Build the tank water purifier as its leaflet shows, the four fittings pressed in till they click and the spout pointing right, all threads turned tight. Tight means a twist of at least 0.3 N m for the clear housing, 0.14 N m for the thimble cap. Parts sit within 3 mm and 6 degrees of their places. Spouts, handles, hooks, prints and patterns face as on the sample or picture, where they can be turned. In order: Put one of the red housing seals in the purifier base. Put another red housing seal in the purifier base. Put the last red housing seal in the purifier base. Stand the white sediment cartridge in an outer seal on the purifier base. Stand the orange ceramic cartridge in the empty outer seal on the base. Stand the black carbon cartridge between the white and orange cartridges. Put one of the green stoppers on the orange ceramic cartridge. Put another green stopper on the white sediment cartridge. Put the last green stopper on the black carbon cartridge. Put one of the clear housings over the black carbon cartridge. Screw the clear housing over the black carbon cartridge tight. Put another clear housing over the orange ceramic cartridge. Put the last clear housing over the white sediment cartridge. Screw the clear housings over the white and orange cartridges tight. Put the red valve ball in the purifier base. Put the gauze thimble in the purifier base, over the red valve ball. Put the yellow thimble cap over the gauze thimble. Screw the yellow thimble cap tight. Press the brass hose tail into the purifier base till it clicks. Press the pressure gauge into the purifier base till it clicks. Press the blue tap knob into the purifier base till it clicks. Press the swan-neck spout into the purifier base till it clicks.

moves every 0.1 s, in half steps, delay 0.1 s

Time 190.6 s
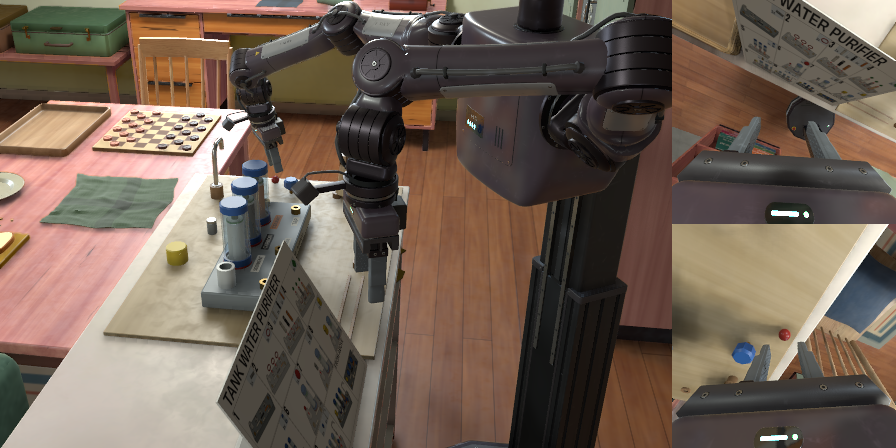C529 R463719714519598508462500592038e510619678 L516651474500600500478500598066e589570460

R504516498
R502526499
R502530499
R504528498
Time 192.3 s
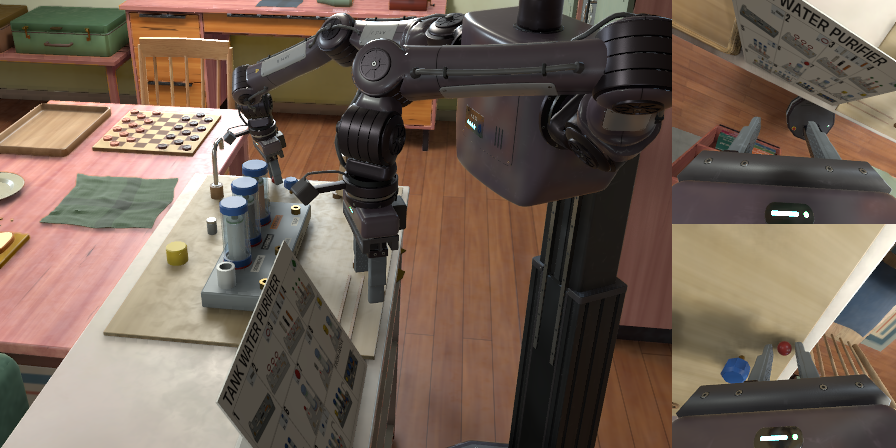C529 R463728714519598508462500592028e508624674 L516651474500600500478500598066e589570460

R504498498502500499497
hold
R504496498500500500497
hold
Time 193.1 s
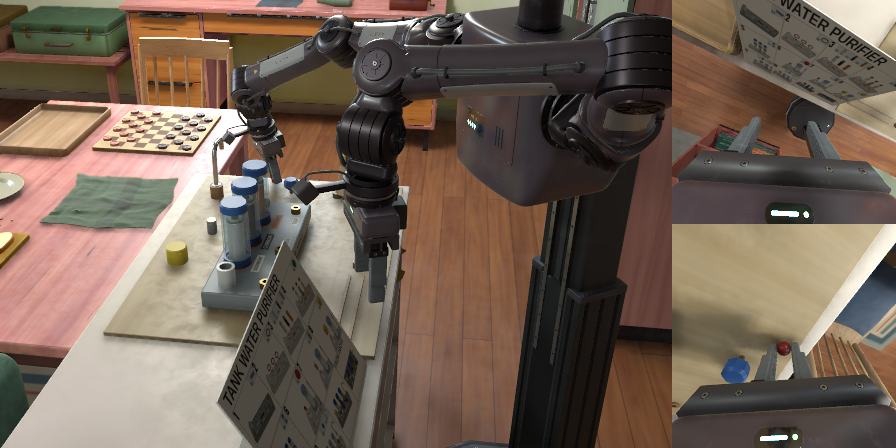C529 R463728714520598508462500592019e507625674 L516651474500600500478500598066e589570460

hold
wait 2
R504476498
R506454495
R515442480
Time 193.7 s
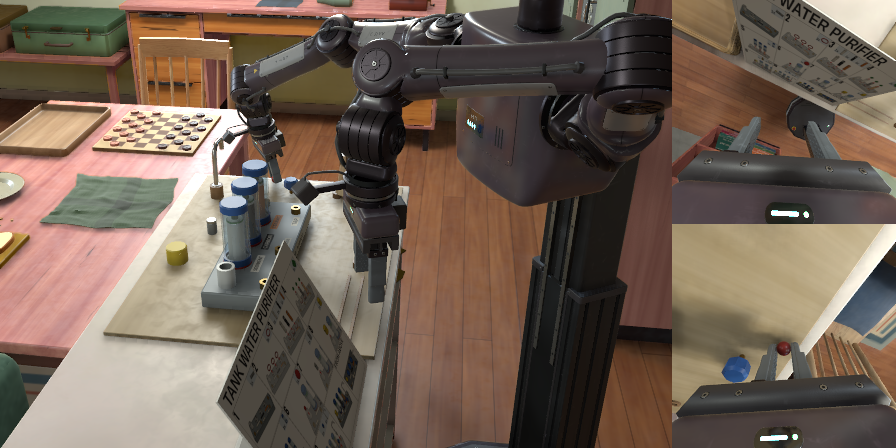C529 R463725714520598508462500592019e509621676 L516651474500600500478500598066e589570460

R528442460
R541458432
R551478407
R555486392
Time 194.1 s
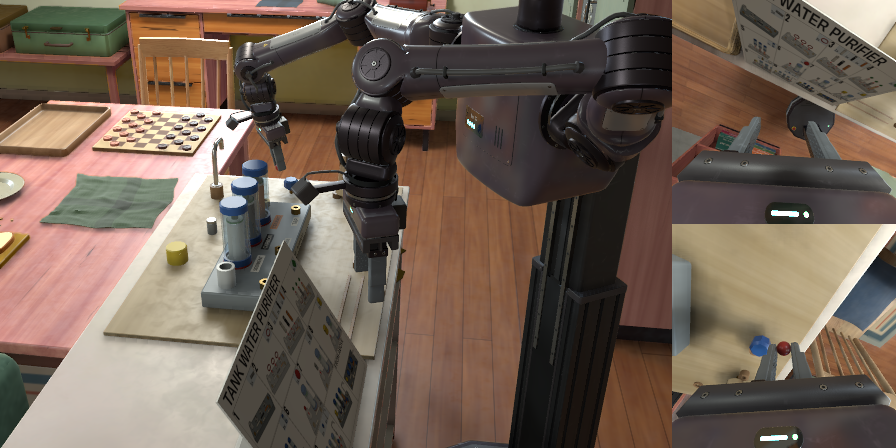C529 R469715703519598508462500592019e524615688 L516651474500600500478500598066e589570460

R556488385
R553488384
R548490391
R538492413
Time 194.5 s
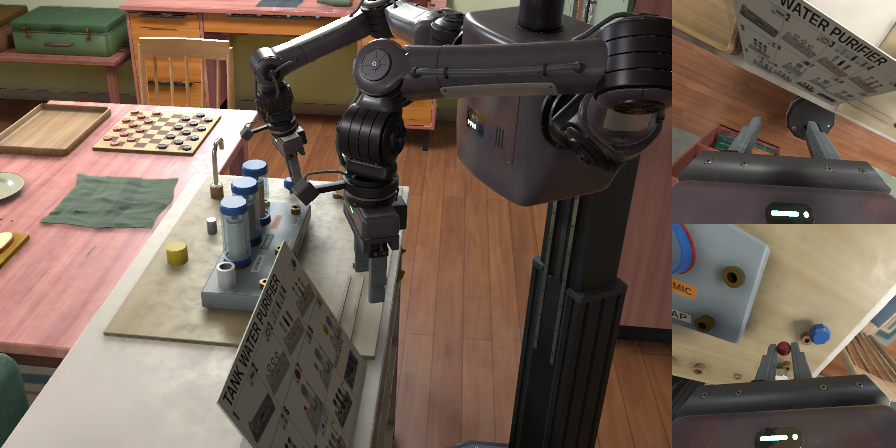C529 R480712679518598509462499592019e532614692 L516651474500600500478500598066e589570460

R529494435
R526494433
R523490418
R520484398
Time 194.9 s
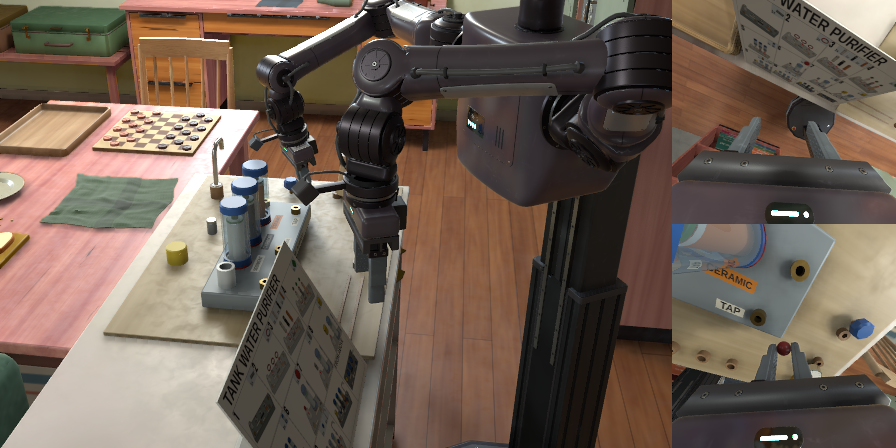C529 R486711663519598508462499592019e530614691 L516651475500600500478500598066e588570460

R515480382
R505478376e426494456 Le495500503
R495478374e415488443
R487476375e412474427
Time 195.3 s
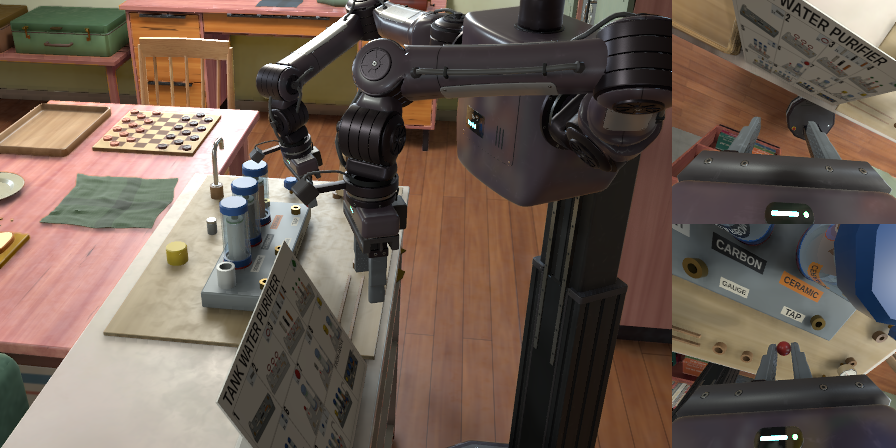C529 R488707637519598508462500592019e515613682 L516651474500600500478500598066e589570460

R486476376e411456410
R481474381e420454401
R479474381e431460398
R475476381e441464389
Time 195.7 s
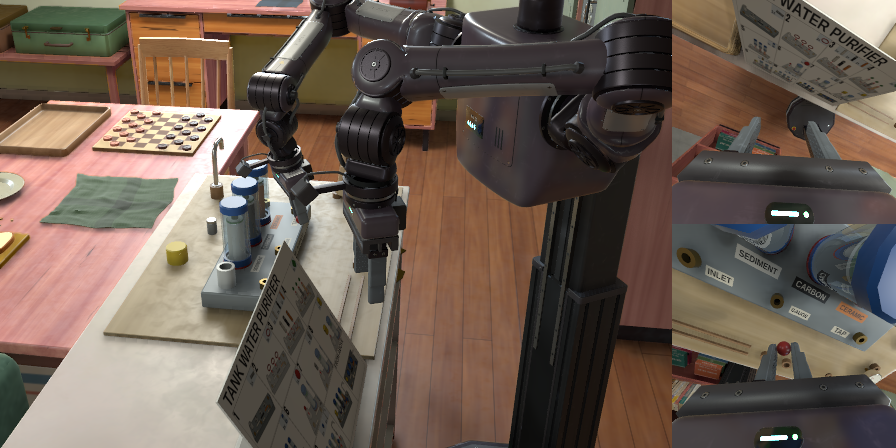C529 R483702609519598508462500592019e497604662 L516651474500600500478500598066e589570460

R463478385e450476386
R438486401e461492390
R414494421e471500392
R398502453e480506401
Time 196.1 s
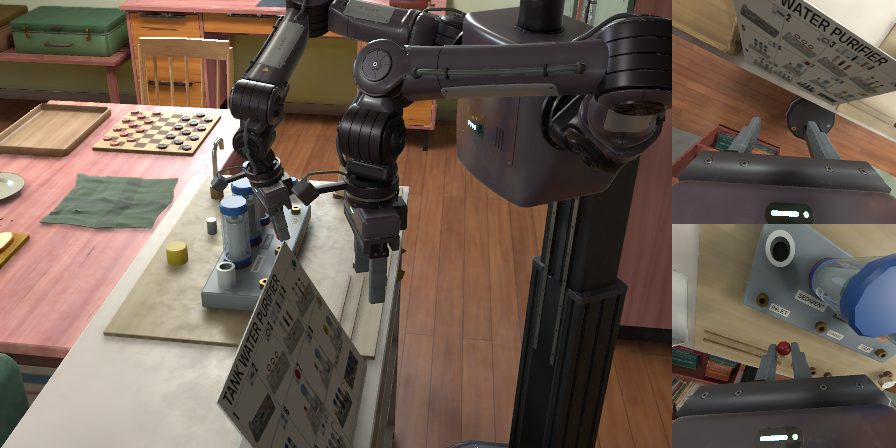C529 R472698585519598508462500592019e489600638 L516651474500600500478500598066e589570460

R395510479
R418520495
R450528502
R478524504
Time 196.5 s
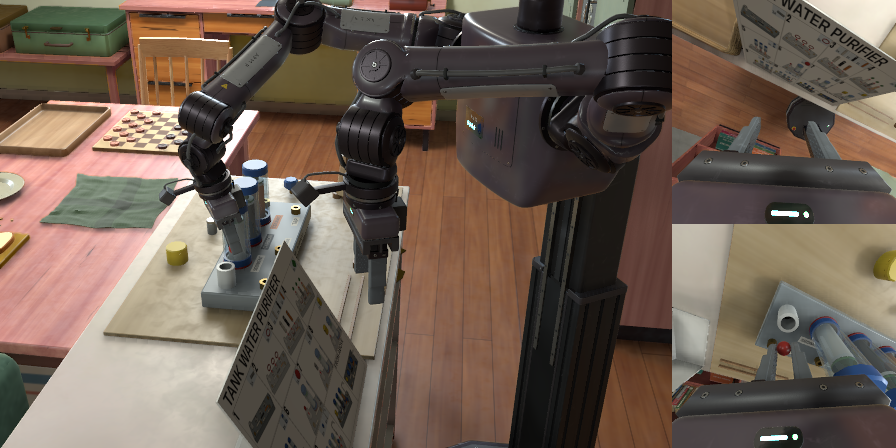C529 R452702580520598508462500592019e487604623 L516651474500600500478500598066e589570460

R495518504
R503514505
R502510504501500502500
hold
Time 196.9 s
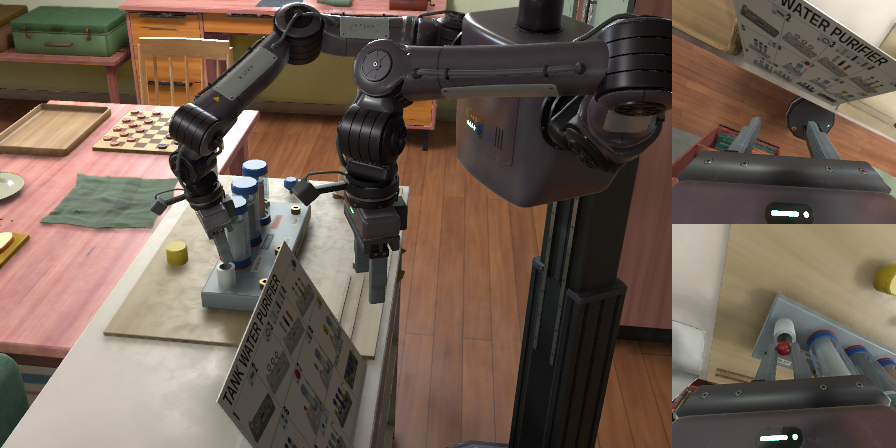C529 R450706580519598508462500592019e486606622 L516651474500600500478500598066e589570460

hold
hold
hold
hold
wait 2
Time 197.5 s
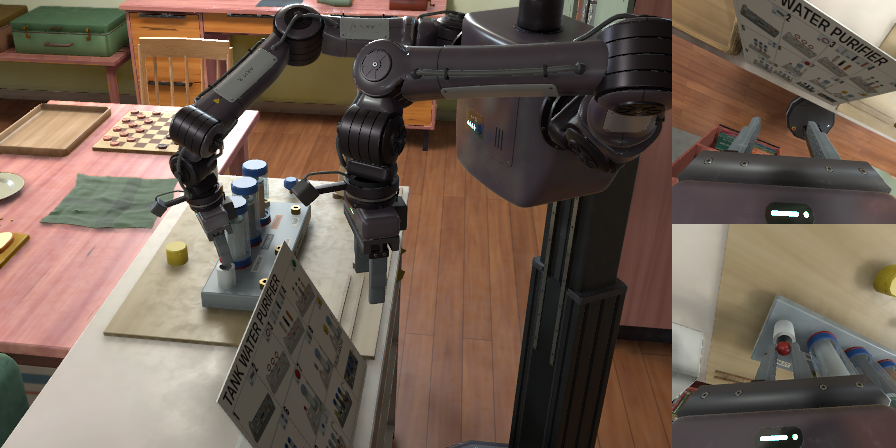C529 R450706580519598508462500592019e486606622 L516651474500600500478500598066e589570460

hold
hold
R503500505
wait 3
R504502503
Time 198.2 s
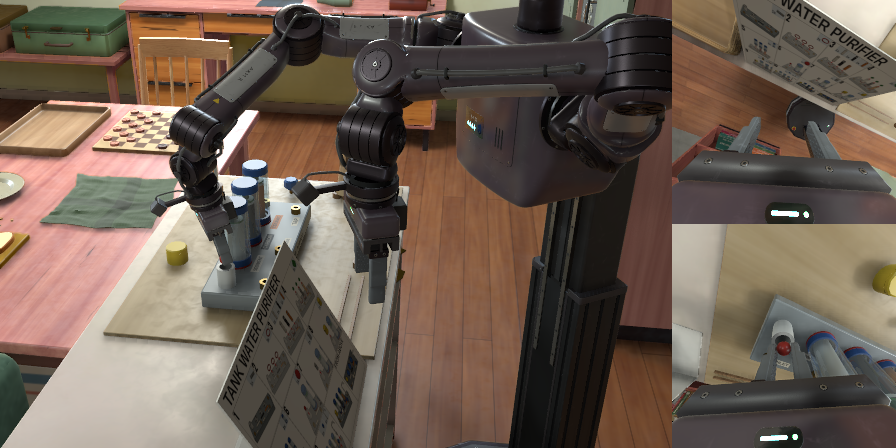C529 R450706581519598508462500592019e486606622 L516651474500600500478500598066e589570460

R504506503
R504508503
R503508501
R503506501
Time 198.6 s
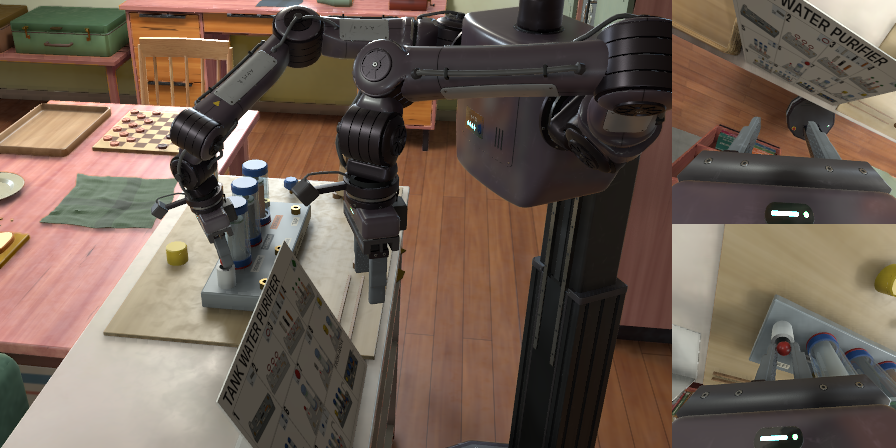C529 R450708581519598508462500592019e486608622 L516651474500600500478500598066e589570460

hold
R504502503
R504502503500500500513
hold
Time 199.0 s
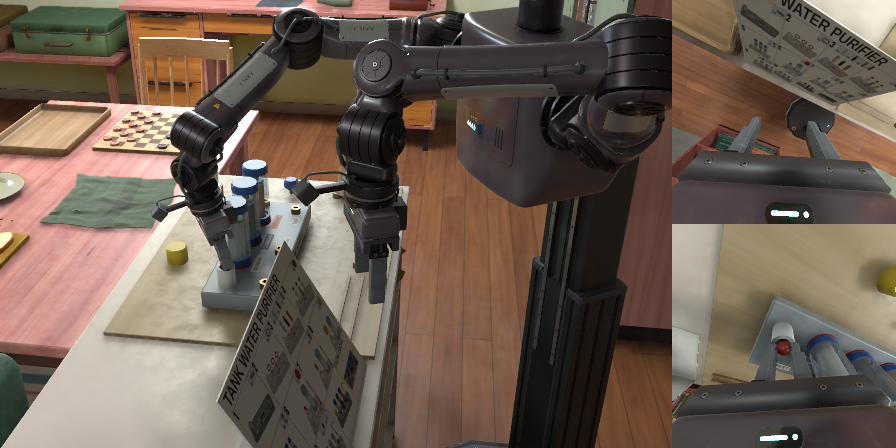C529 R450709581519598508462500592019e486608622 L516651474500600500478500598066e589570460

R501500502
hold
hold
hold
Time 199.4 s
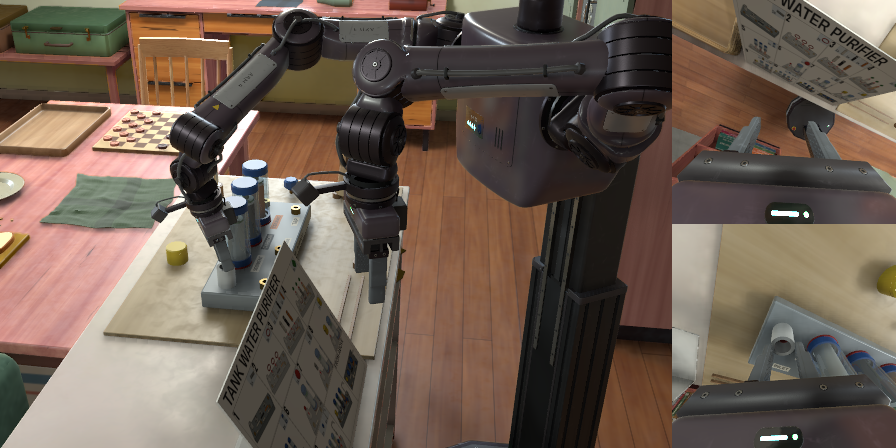C529 R450709581519598508462500592032e486608621 L516651474500600500478500598066e589570460

hold
hold
R504478503
R504454503
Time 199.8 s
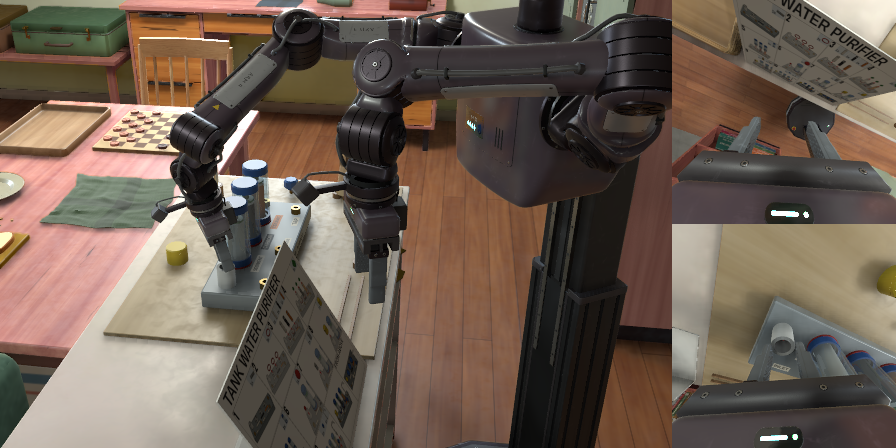C529 R450708581519598508462500592032e486607622 L516651474500600500478500598066e589570460

R500424509498498501500
R500402520498496501500e510436515
R496398533498494501500e516426519
R494410543497492504508e515444526
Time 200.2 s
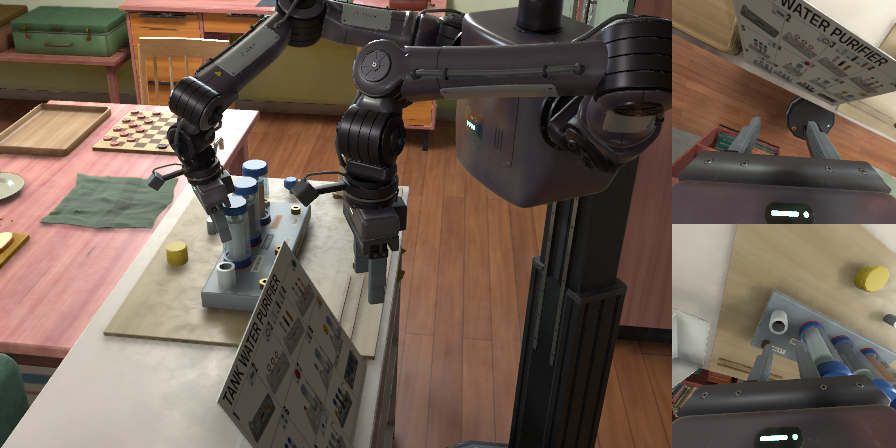C529 R449688585518598507459501591032e489594628 L516651474500600500478500598066e589570460

R493442545497490504500e511468528
R491476546498490501500e508486521
R486492551496490502500e505494524
R484498561495488504500
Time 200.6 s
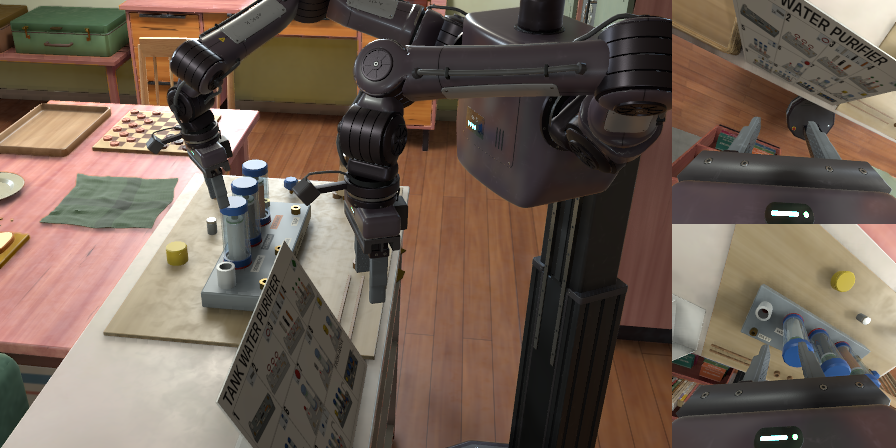C529 R446680595515599506452502588040e491589636 L516651474500600500478500598066e589570460

R480500585494482507500
R475500607494476507500
R473500617494474507500
R473508615494476510500
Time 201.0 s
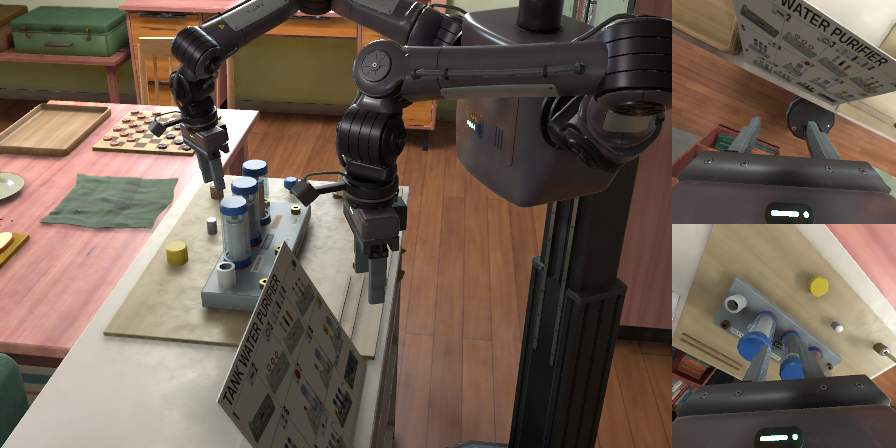C529 R440681617509599504438503578040e495589651 L516651474500600500478500598066e589569460

R475534601495478509500
R479560585496480506500e503550534
R481582571498484505500e500564529
R484594565499486507500e496572520
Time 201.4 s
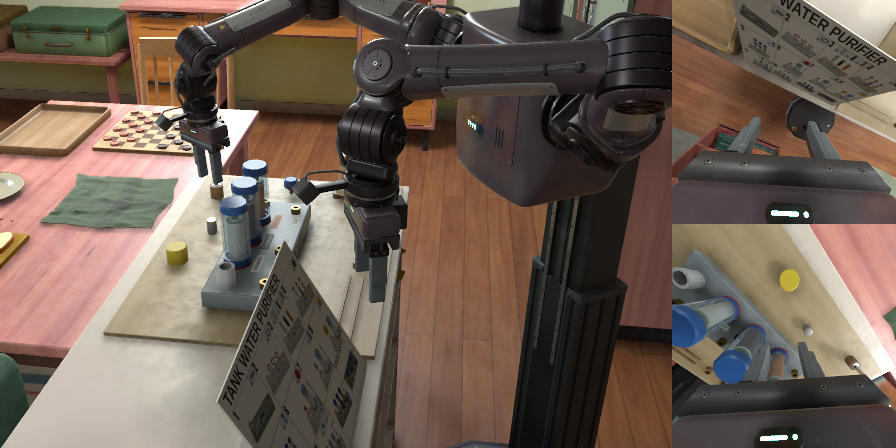C529 R435693637504600501427502568040e498598661 L516651474500600500478500598066e589570460

R486594560499486507500e497568512
R489588556498488505500e495564504
R495568536497492504500e494552496
R499546516499496503500
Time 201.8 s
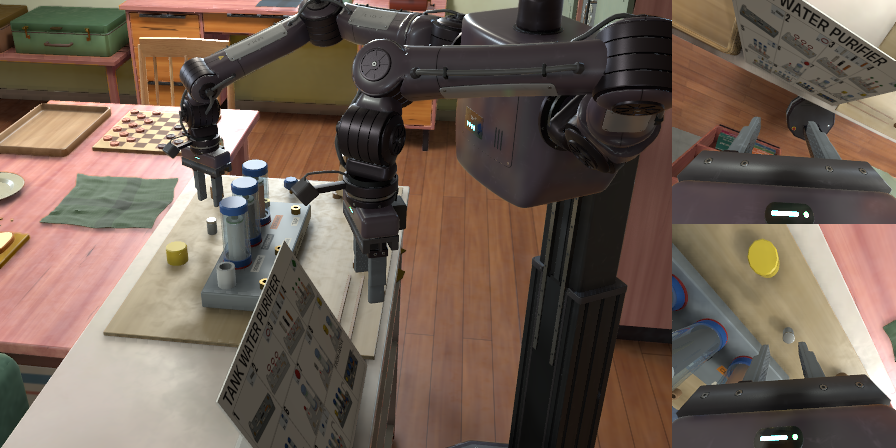C529 R432713649501600500421501561040e498612663 L516651475500600500478500598066e589570460

R502522504
hold
hold
hold
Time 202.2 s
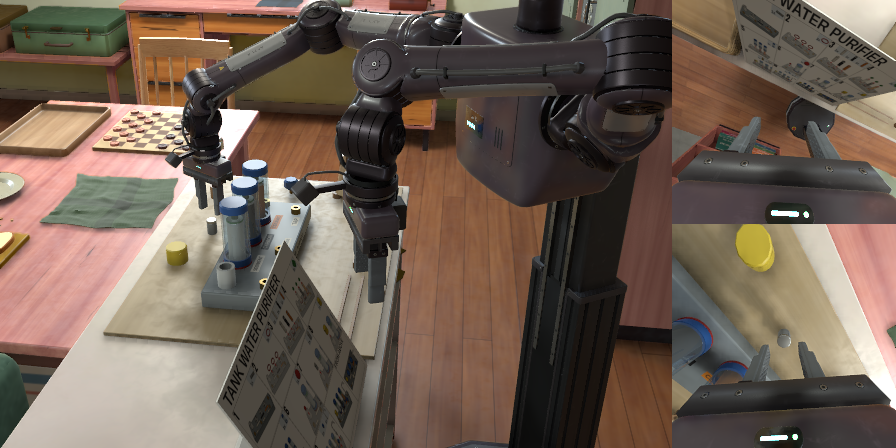C529 R431716649500600500420500561040e498613663 L516651474500600500478500598066e589570460

R502498499
hold
R504498498
hold
hold
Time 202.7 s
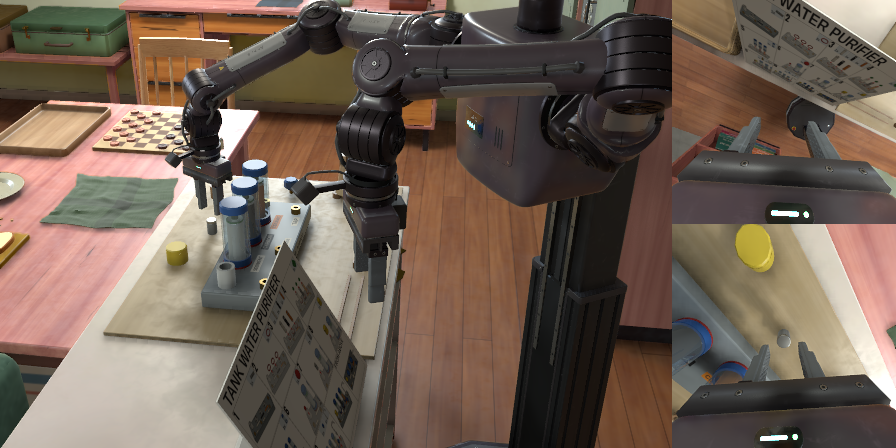C529 R431716649500600500421500561040e498613663 L516651474500600500478500598066e589570460

hold
hold
R504496498
R503496496
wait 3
R504506498
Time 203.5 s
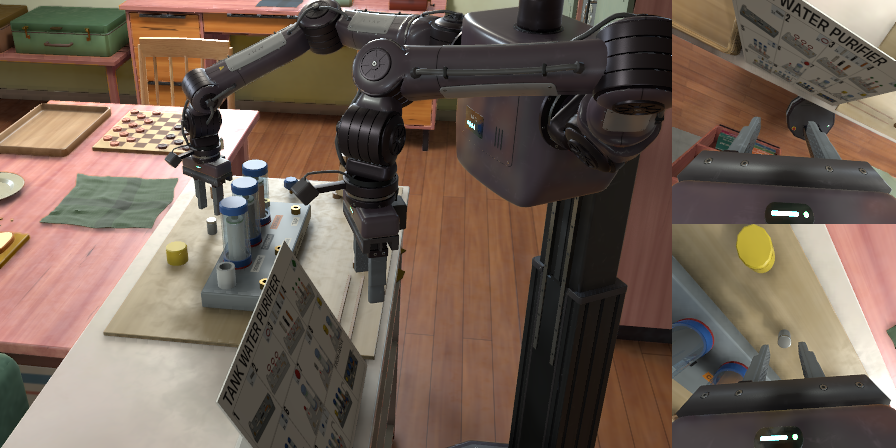C529 R431716649500600500421500561040e498613663 L516651474500600500478500598066e589570460

R501516497
R501524497
R502528499
R503528501
